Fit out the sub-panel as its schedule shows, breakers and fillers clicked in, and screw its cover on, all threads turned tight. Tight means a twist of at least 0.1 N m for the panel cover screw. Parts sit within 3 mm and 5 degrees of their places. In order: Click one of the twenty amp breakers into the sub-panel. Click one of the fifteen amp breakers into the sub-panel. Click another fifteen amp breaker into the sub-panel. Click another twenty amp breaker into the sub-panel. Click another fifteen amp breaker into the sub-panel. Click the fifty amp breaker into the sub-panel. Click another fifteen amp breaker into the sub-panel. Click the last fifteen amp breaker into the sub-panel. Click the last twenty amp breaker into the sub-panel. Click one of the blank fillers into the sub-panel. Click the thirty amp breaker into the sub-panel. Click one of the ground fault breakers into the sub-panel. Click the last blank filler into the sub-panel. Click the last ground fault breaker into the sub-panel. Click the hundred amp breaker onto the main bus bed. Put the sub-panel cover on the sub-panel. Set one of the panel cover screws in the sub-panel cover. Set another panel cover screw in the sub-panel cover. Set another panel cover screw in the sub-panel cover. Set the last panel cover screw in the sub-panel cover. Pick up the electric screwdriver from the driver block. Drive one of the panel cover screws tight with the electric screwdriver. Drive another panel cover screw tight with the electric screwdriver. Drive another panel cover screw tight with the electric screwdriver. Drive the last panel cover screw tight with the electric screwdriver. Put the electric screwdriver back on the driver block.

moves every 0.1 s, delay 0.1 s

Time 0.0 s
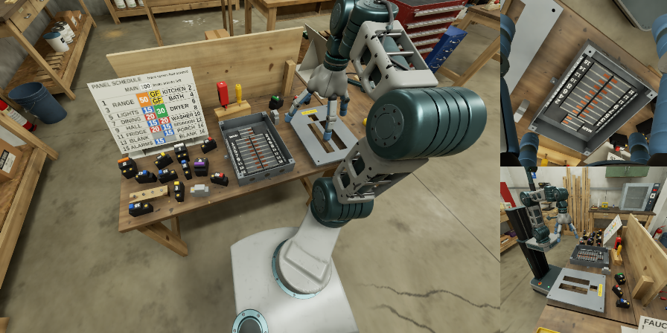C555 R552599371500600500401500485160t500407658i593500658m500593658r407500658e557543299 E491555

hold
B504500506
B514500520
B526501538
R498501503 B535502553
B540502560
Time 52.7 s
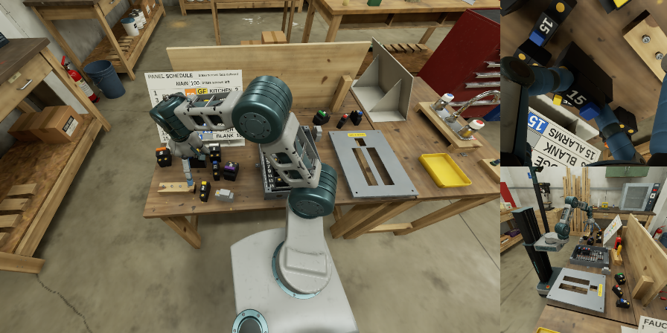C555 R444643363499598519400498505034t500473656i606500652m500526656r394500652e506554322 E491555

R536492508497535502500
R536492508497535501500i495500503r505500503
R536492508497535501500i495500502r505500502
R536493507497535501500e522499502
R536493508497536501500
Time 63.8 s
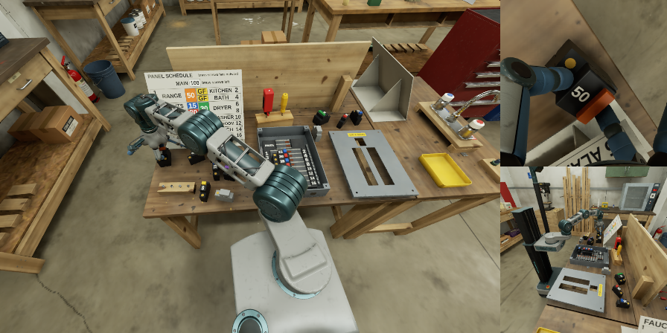C555 R398664386487599508479490597036t500473656i623500639m500528657r377500639e466589341 E491555

Rt500515492i493500505m500474486r507500506
Rt500517492i493500505m500473486r507500505
Ri493500505r507500505
Ri493500505r507500505
Ri493500505r507500505
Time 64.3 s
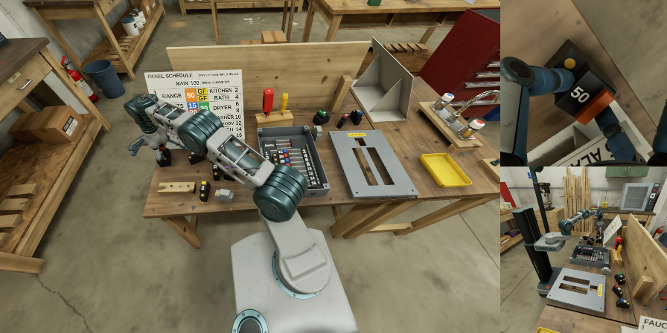C555 R398664386487599508479490597034t500474655i613500646m500527656r387500647e466589341 E491555

Ri493500504r507500505
R500491500i493500504r506500503
R500476500i492500504r502500501
R502462500500501500500
R507453500500502500500i494500503r504500502
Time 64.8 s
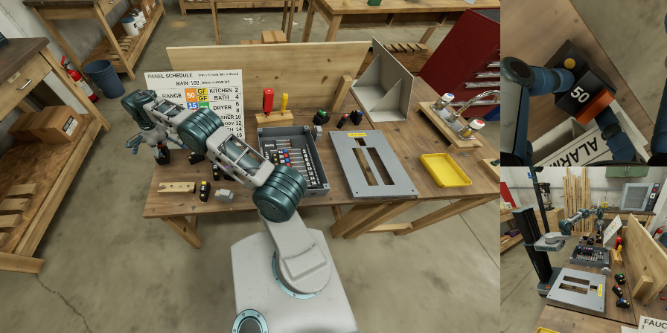C555 R398658386487599508479489597034t500474655i602500654m500527656r395500653e466587341 E491555

R520456500500507499500e517477496
R538466501500514499500
R553477502500519500500
R560485502499522500500r503500501
R562489501499523500500
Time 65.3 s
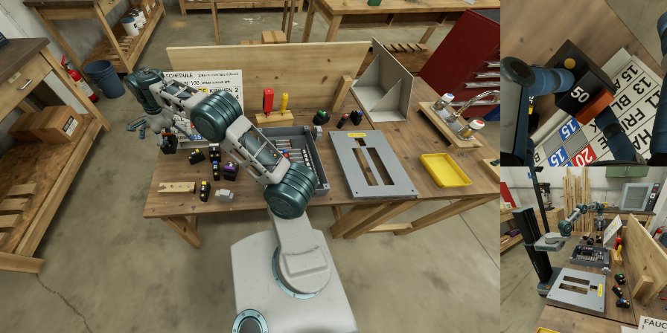C555 R415640386489599511501489599034t500474655i597500656m500527656r399500655e479573339 E491555

R562491501499523500500
R563491501500522499500
R563491501500522499500
R562491502499523499500
R562490502499523500500
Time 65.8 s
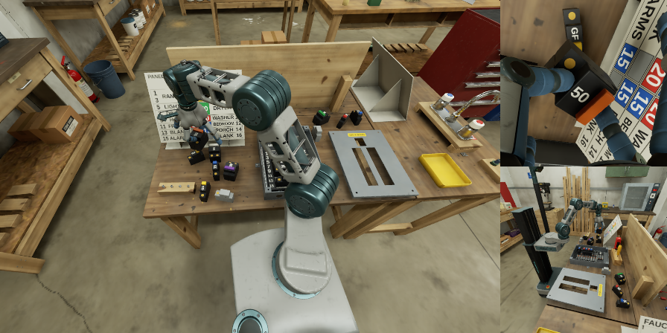C555 R445636387494599514537489592034t500474655i597500656m500527656r402500655e504558334 E491555

R562490502499523500500e543487489
R562490501500523499500e540490488
R562491502500523499500
R562491502499522500500
R562491502499522500500
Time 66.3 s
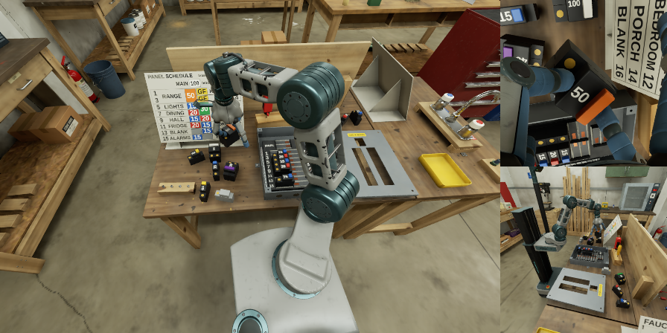C555 R481631388500599515575490566034t500474655i597500656m500527656r402500655e526551327 E491555

R563491502499523499500
R562491502500523499500
R561491502500523499500
R561492502500522500500
R559496502500521500500
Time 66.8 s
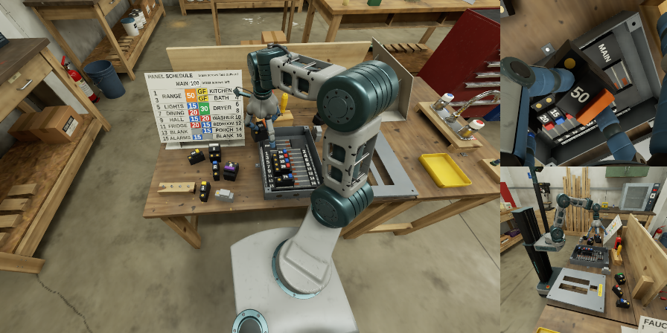C555 R514627389506599514595490530034t500474655i597500656m500527656r402500655e543547320 E491555

R550506501500518499500
R533520501499513499500
R517530501499507499500
R506531500500502500500
R502522499
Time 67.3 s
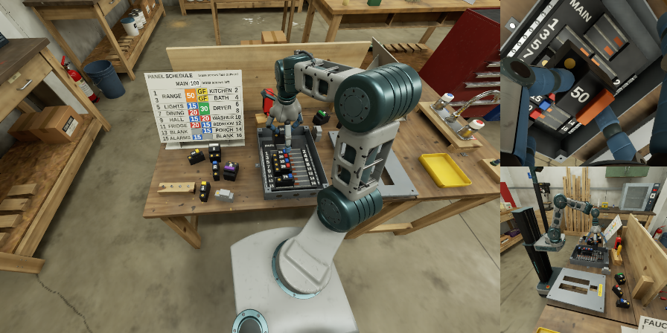C555 R533635389510599511599490506034t500474655i597500656m500527656r402500655e551546319 E491555

R500510499
R499502500
hold
hold
R499510500500501500500
R499521500499502500500
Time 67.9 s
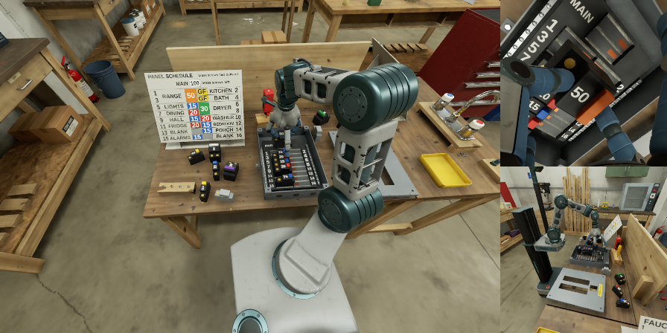C555 R533640389509599511599490507034t500474655i597500656m500527656r402500655e551547320 E491555

R499523501495502500500
R499517502490502499500
R500512503487502499500e492515528
R500510502486502499500e493517528
R501510501486502500500
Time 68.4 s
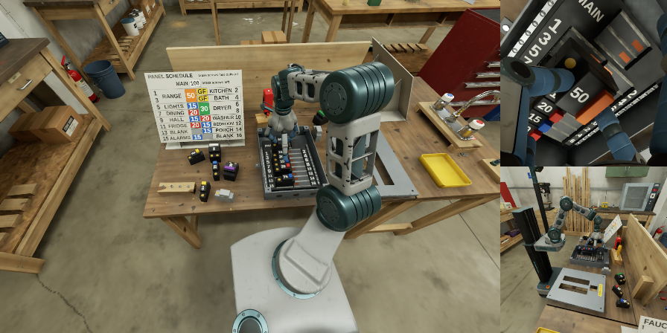C555 R533649390511599499599489504034t500474655i597500656m500527656r402500655e547552330 E491555

R500510501486501500500
R500510502486501499500
R500509501487501499500
R500505500492501500500
hold
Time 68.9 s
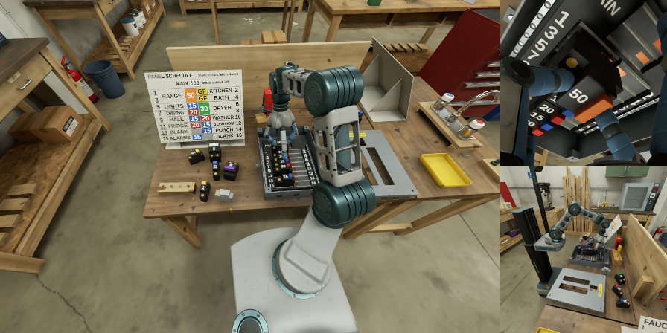C555 R533654390511596474599490505034t500474655i597500656m500527656r402500655e543560344 E491555

hold
hold
hold
R501501498503500501500
R501503497505500501500
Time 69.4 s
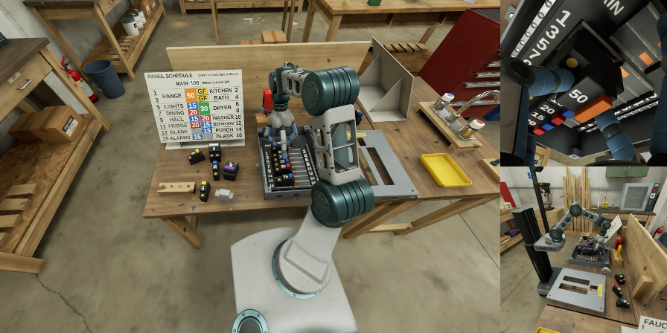C555 R533655390511595472599490505034t500474655i597500656m500527656r402500655e543561346 E491555

R500506497504500501500
R500509498
R500508499
hold
Rt500516494m500472486r501500500
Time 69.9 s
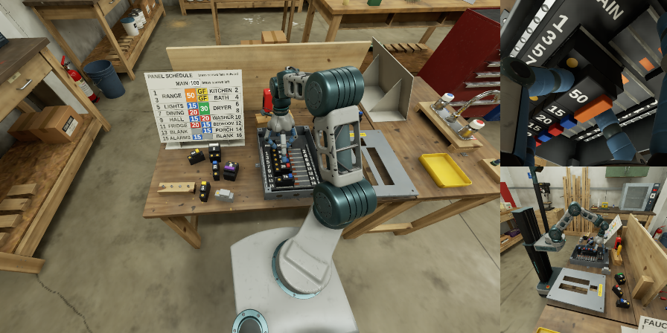C555 R533658389510597477599491504034t500474655i597500656m500527656r402500655e544560344 E491555

hold
hold
R500508500t500524486i501500499m500460474r499500500
R500514500t500529482i501500500m500454466
R501515500t500530482
hold
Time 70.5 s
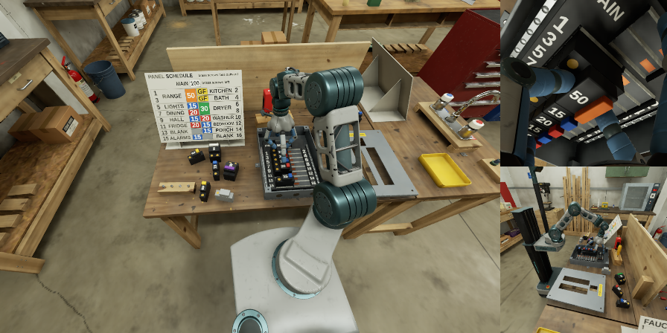C555 R533659390509597478600491504033t500475655i598500655m500527656r402500655e544561345 E491555

Rt500529483i499500500m500453466r501500500
hold
hold
R501503500
R501495500
R500493499
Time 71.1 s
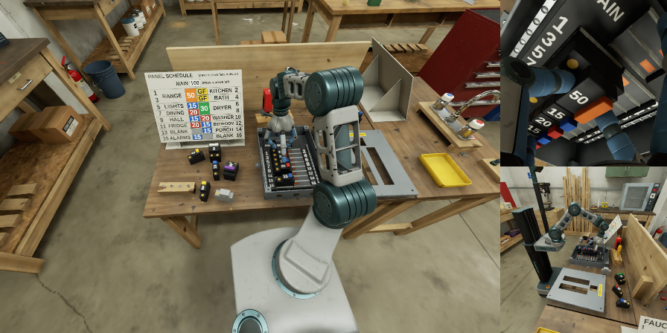C555 R533659390510597477600491504033t500475655i597500656m500527656r403500655e544560344 E491555

hold
hold
R500497500t500524487m500463477
R500498500t500508496m500486494
Rt500499500m500501500
R500496499t500497500m500503500
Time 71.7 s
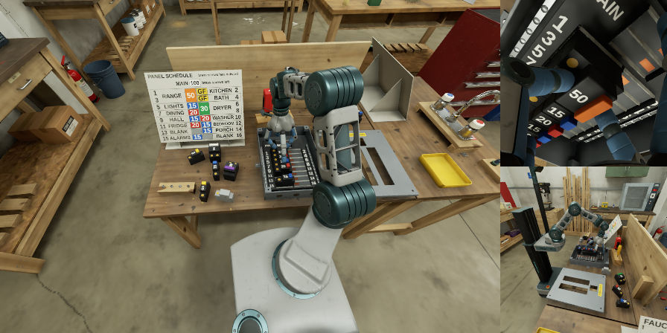C555 R533658390510597477599491504034t500474655i597500656m500528657r403500655e544560344 E491555

R500486499t500496500m500504500
R500475500
R500466501t500497501i508500496m500503500r492500496
R500462500501500500500t500497501i514500492m500503500r483500491
R500464499507500503500t500496501i519500489m500503500r484500491
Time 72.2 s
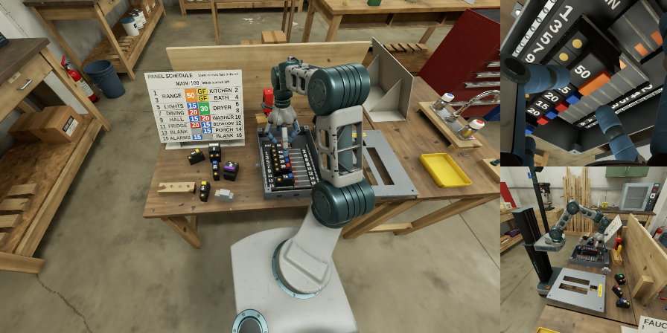C555 R533647390510597477600491504044t500469656i601500654m500532657r399500654e545557341 E491555

R501470498513500506500t500497501i515500490r486500490
R502484498515500507500t500498501i511500492m500502501r488500491
R501497498514500506500i508500493r491500492
R499503499508500504500r494500495
R500501500t500499500
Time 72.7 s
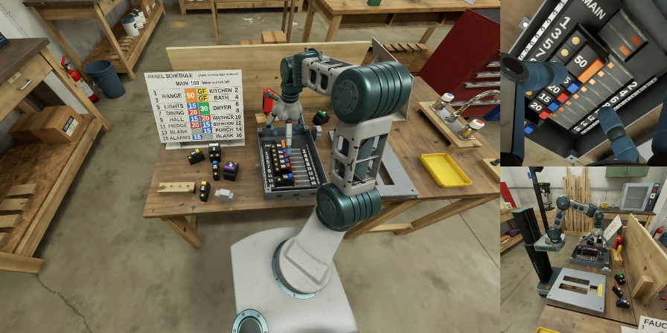C555 R533638389501600499600499503051t500465657i621500641m500536658r378500640e552549326 E491555

R500500501i502500498r499500499
hold
hold
hold
B500500499
B496500493
